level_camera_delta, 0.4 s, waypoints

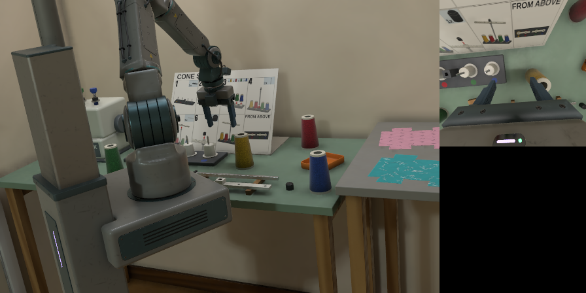R -53 454 1669, 7 99 14, 89 0 -45, 74. Base. Camera 595, -4 30 95, 99 13 0

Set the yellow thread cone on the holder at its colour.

R557499448485500507500 B500500500
